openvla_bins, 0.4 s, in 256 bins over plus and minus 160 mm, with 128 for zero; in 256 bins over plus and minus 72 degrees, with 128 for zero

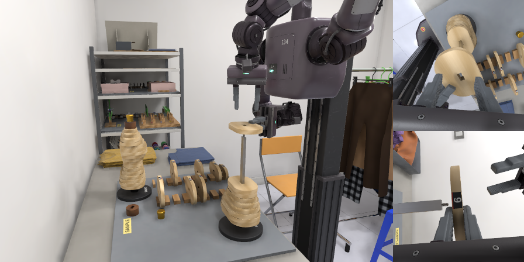R 193 -19 913, -73 17 -67, -1 -97 -23, 14. L 154 -79 819, 7 89 45, -96 -6 27, 49. Base. Camera 580, 0 -97 -23

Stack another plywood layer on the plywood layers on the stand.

127 139 130 128 128 129 0 128 128 128 128 128 128 114 128 128 128
